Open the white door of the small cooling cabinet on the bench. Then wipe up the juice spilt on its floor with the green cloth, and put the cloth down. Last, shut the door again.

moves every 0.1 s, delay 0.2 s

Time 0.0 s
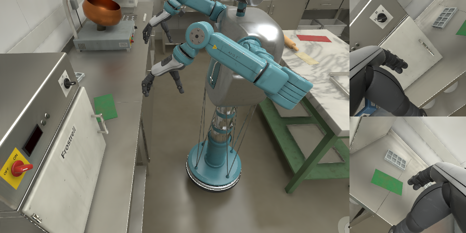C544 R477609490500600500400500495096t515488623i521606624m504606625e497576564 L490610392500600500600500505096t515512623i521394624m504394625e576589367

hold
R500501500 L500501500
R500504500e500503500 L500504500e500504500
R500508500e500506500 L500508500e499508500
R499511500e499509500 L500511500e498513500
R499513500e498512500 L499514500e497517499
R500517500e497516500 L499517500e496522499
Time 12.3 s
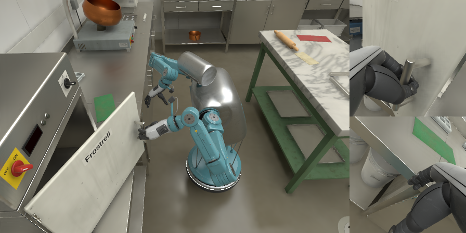C544 R469710490510600501401510495096t515488623i521606624m504606625e465674558 L469665394435557550561500579000t515455622i521449626m505450624e556697365

L540500466500488499500
L538500464500486499500
L536500462499486500500t505481491
L534500461500486500500t505480491e518510507
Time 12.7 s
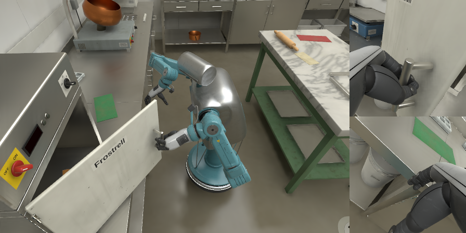C544 R469710490510600500401510495096t515488623i521606624m504606625e465674558 L487665380430557543552500585000t515455622i522450625m505450623e568703368

L532500459500486499500i497519491e514507506
L530501458500488499500t505478490i497520490m500506497e513506506
L528500457500492500500t504475487i497522489m500507496e510504505
L526500455t505472484i496524487m500508495e508503504
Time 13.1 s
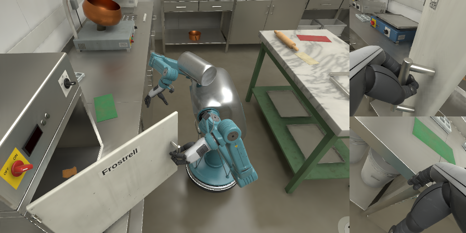C544 R469710490510600501401510495096t515488623i521606624m504606625e465674558 L501665362423557528534500594000t515455622i522450626m505450623e575706371

L525500453e502500501
L522500452499500500500
L519500450499501500500
L517499449499501500500
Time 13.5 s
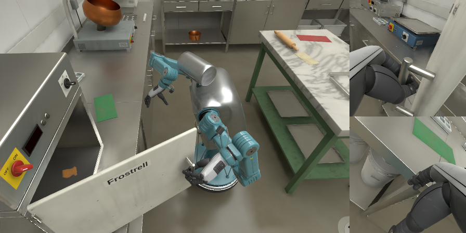C544 R469710490510600501401510495096t515488623i521606624m504606625e465674558 L512665343422557525530499595000t514453622i522450625m505450623e576706372

L514499450499501500500
L511499452499501500500
L508499459
L506500466500500501500
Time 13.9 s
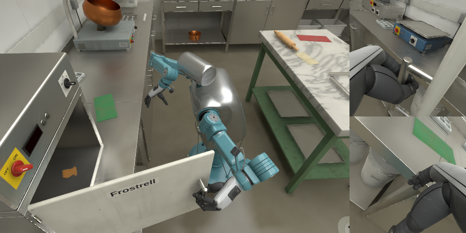C544 R469710490510600500401510495096t515488623i521606624m504606625e465674558 L519665322423557527533500594000t514453622i522450625m506450623e571698369

L504500475500500500500
L503500482
L502499490t505474485
L501499496499499501500
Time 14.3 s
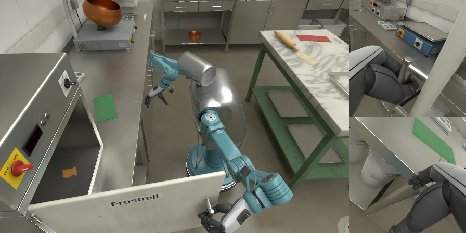C544 R469710490510600501401510495096t515488623i521606624m504606625e465674558 L521666309423557529535499594000t514453622i522450625m506450623e567689368

hold
hold
Lt504480490i497519491m499506497
L502500499t501493497i499506497m500502499
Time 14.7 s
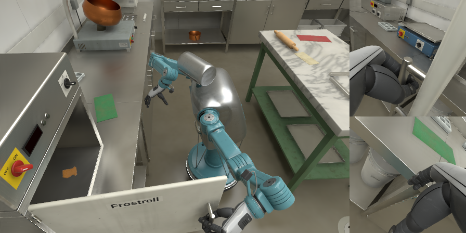C544 R469710490510600501401510495096t515488623i521606624m504606625e465674558 L521666308423558528535500594000t514453622i522450625m506450623e566689368

Lt500501500i500499500m500499500
L503499499t500501500
L501499499t500502500i500499500m501498500
L501500499t500502500i500499500m501498500
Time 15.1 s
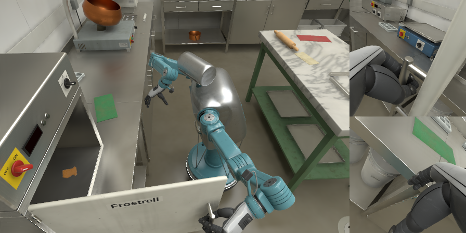C544 R469710490510600501401510495096t515488623i521606624m504606625e465674558 L522666307423557528534500594000t515455622i522447626m505449624e567689368

Lt500506500i500494499m501494500
L503500498t500514502i499488500m500487501
L511500495t500519502i499483500m500489500
L521500492i499488500m498487501
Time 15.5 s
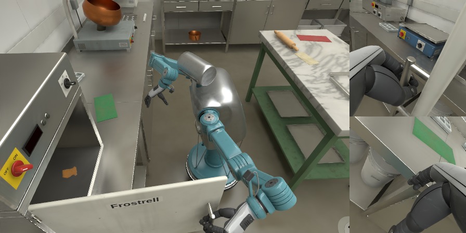C544 R469710490510600501401510495096t515488623i521606624m504606625e465674558 L523666307423557528534500594000t515459622i522444626m506445624e567688369

L528500493500496500500m499492501
L530499496500490500500m498495501
L527499501500486500500t500502500
L523500506500484500500e518529503
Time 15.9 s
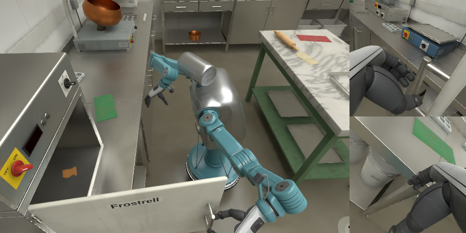C544 R469710490510600501401510495096t515488623i521606624m504606625e465674558 L532666304422557525530500595030t515475624i521430626m505431625e571685371

L519501509500482500500e519529504
L518501511501482500500
L519500516501483500500
L518500523500484499500
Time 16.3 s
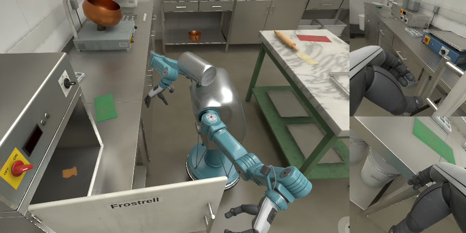C544 R469710490510600501401510495096t515488623i521606624m504606625e465674558 L542665306418557504505500600032t515477624i521430626m504430625e579698373

L512500535500492499500e521519514
L503500546500503500500e527513519
L494500550500510500500e526507519
L487500550499513499500
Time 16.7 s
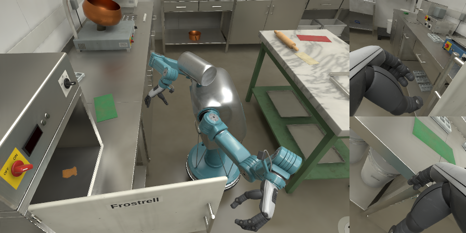C544 R469710490510600501401510495096t515488623i521606624m504606625e465674558 L547666318419557490488500599032t515477624i521430626m504430625e588705379

L475500545498516499500e505507505
L465501538496518499500e502504502
L458501531495518499500
L453501526494518499500
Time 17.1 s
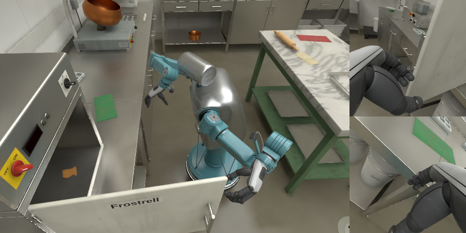C544 R469710490510600501401510495096t515488623i521606624m504606625e465674558 L539666338419558504507503600032t515477624i521430626m504430625e592708382

L450501524493518498500
L451501523493518498500
L452501523494518499500
L451501523494517499500
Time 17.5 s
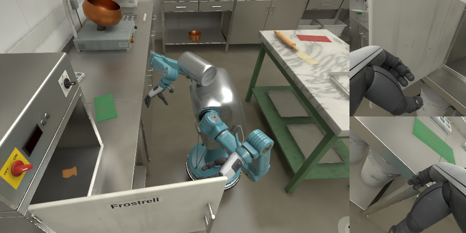C544 R469710490510600501401510495096t515488623i521606624m504606625e465674558 L519667350423561518532512594032t515477624i521430626m504430625e586709377

L450501523493517499500e475494486
L451502523493517499500
L451502523494517499500
L451501523494517499500
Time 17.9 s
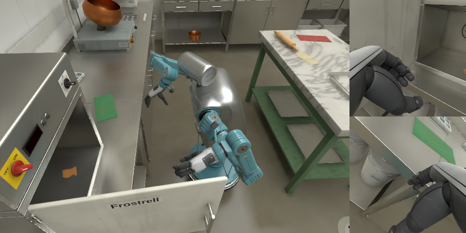C544 R469710490510600501401510495096t515488623i521606624m504606625e465674558 L498668360431566531555519581032t515477624i521430626m504430625e576706372

L452501524493517499500
L453502526493517499500
L457503529493516499500
L461503531492516499500
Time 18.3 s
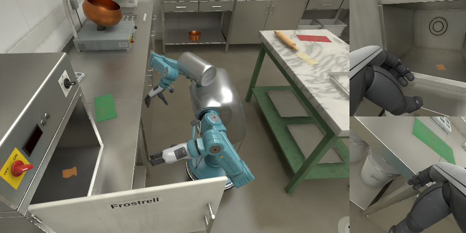C544 R469710490510600501401510495096t515488623i521606624m504606625e465674558 L478669370442571541574525562032t515477624i521430626m504430625e563701367

L465503534492516499500
L467503537492516498500
L472503540491516498500
L476504543491516498500
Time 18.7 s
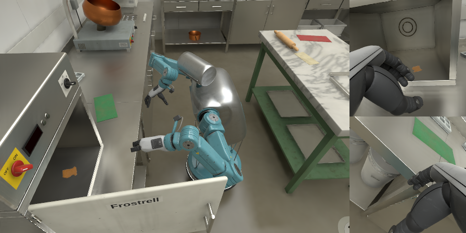C544 R469710490510600501401510495096t515488623i521606624m504606625e465674558 L461670384455577545587529540032t515477624i521430626m504430625e549696364

L480505546491515498500
L483505549490515498500e468489505
L486506551490515498500e468488507
L489505553490515498500e465488509
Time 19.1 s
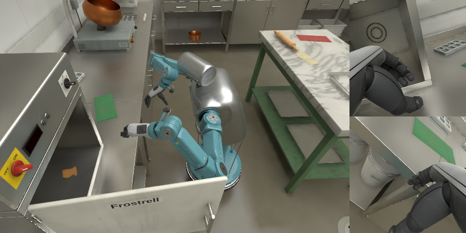C544 R469710490510600501401510495096t515488623i521606624m504606625e465674558 L451672403468585542595529514032t515477624i521430626m504430625e534691365

Re499501500 L490506554490515498500e462487512
L490506554490515498500e461486515
L490506553489515498500e460485519
L490505553490515498500
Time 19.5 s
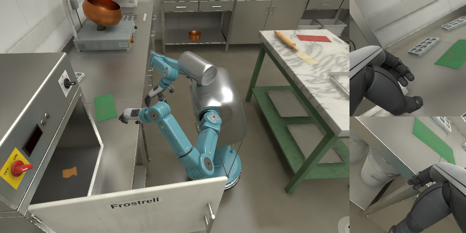C544 R469710490510600501401510495096t515488623i521606624m504606625e465674559 L447675425480592535596526488032t515477624i521430626m504430625e518686370

L490506554490514498500
L489507554490514498500
L489506553490515498500
L488507552490514498500e466484538
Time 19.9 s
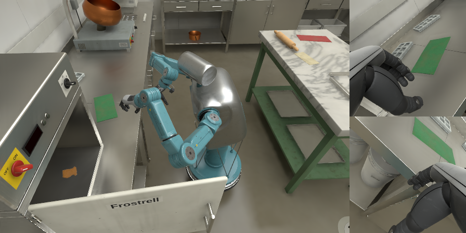C544 R469710490510600501401510495096t515488623i521606624m504606625e466674559 L442678448490597523592518464032t515477624i521430626m504430625e500679381

L482509549491513498500
L476510543492511499500
L470513535495509499500
L465514527496506500500
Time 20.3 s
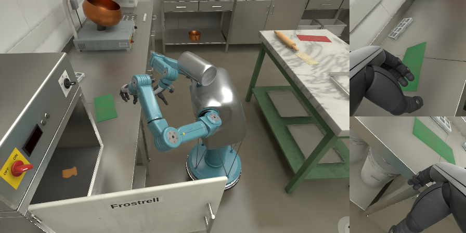C544 R469710490510600501401510495096t515488623i521606624m504606625e466673559 L435681469497599510582508444032t515477624i521430626m504430625e485674399

L462515520497504500500
L461515517498503500500
L460515515499502500500
L460515514499502501500e488501535
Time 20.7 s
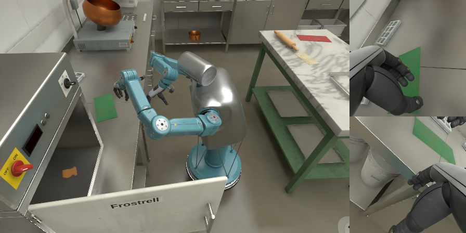C544 R469710490510600501401510495096t515488623i521606624m504606625e466673559 L420687480499600504577503436032t515477624i521430626m504430625e477675414

L460515514498503501500e491499540
L461513514e493498546
L467511512499502501500e496498548
L475508508499501501500e500497547
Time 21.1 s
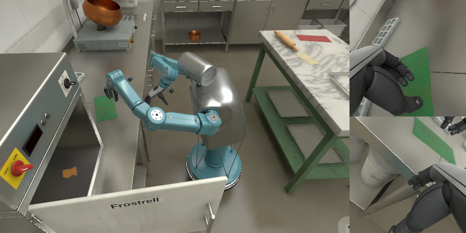C544 R469710490510600501401510495096t515488623i521606624m504606625e466674559 L403694486500600501574501433032t515477624i521430626m504430625e472675432

L486505504e501497531
L495502501e500498511
Le499500500
hold
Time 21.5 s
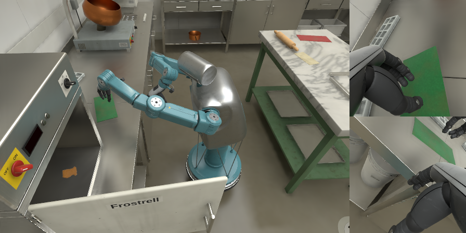C544 R470710490510600501401510495096t515488623i521606624m504606625e466673559 L395697489500600500573500432032t515477624i521430626m504430625e472674445

L500499500500500500500
hold
hold
L500508499t500502500i500498500m500498500
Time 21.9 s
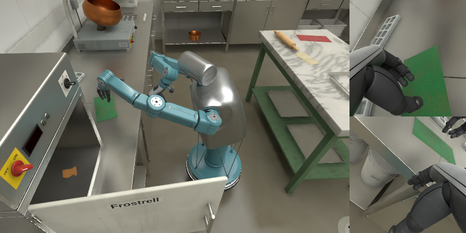C544 R469710490510600501401510495096t515488623i521606624m504606625e466673559 L395697489500600500574500432032t515477624i521430626m504430625e472674445

L500517498500501500500t500508500i500492500m500492500
L500524497t500513500i500487500m500487500
L501525498t500513500i500487500m500487500
L501521499e497511483
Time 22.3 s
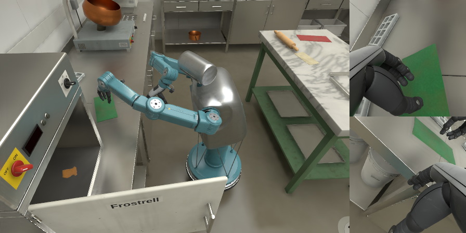C544 R469710490510600501401510495096t515488623i521606624m504606625e466673559 L395702488500600500573500432040t515481624i521425626m504425625e471678440

L500516500
L499512500
L500509500
L501506500
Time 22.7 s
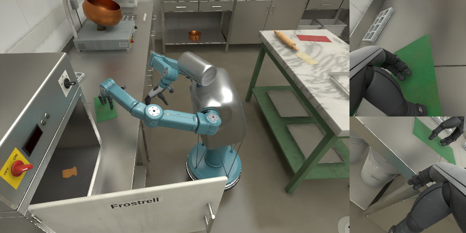C544 R469710490510600501401510495096t515488623i521606624m504606625e466674559 L395711488500600500573500432062t515491624i521415626m504415625e470682434

hold
Lm501500500
hold
Lt501496501i500502500m501503501
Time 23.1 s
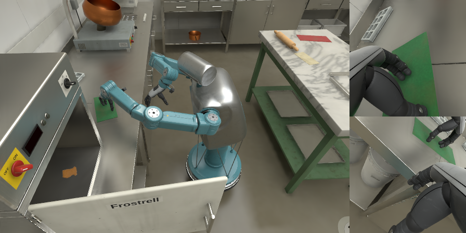C544 R469710490510600501401510495096t515488623i521606624m504606625e466674559 L395712488499600500573501432062t515492624i521415626m504415625e470683433

Lt501494501i500505500m500505501
Lm500505500
Lt500496500i500505500m500505500
Lt500497500i500505500m500505500
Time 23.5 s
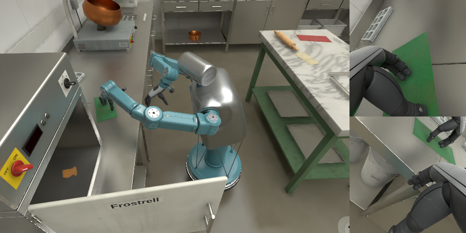C544 R470710490510600501401510495096t515488623i521606624m504606625e466674559 L395712488499600501573501432057t515489625i521417626m504417625e470683434

Li500505500m500505500
Lt500496500i500505500m500505500
Li500505500m500505500
Lt500496500i500505500m500505500
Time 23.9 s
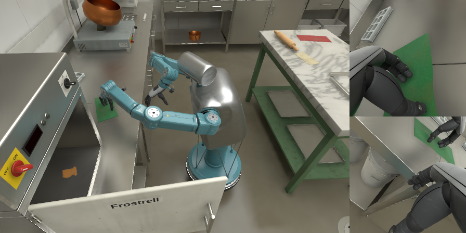C544 R470710490510600501401510495096t515488623i521606624m504606625e466674559 L395712488499600500573501432050t515487625i521422626m504423625e470683434

Lt500495500i500506500m500505500
Li500506500m500505500
Lt501494500i500506500m500505500
Lt501494500i500506500m500505500
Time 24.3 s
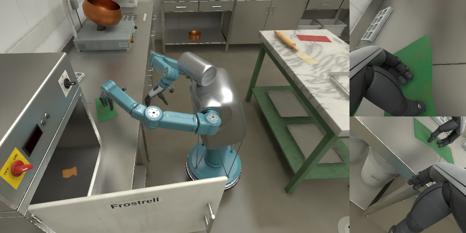C544 R470710490510600501401510495096t515488623i521606624m504606625e466674559 L395712488499600500573501432041t514484625i521427626m504428625e470683434

Lt501493499i500506499m500505500
Lt501493499i500507499m500505500
Lt501492499m500505500
Li500505500m500505500
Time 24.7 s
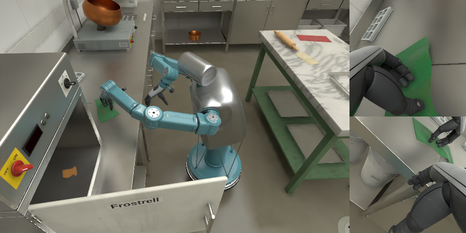C544 R470710490510600501401510495096t515488623i521606624m504606625e466674559 L395712488499600500573501432032t515480625i521432626m504434625e470683434

Li500505500m500505500
Lt500495500i500505500m500505500
Lt500496500i500506500m500505500
Lt500495500i500506500m500505500
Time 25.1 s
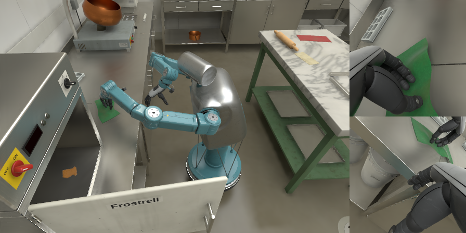C544 R469710490510600501401510495096t515488623i521606624m504606625e466674559 L395712488499600501573501432021t515474624i521436626m504440625e470683434

Lt500495500i500506500m500505500
Lt500494500i500507499m500505500
Lt500494500i500502499m500505500
Lt500493500m500505500
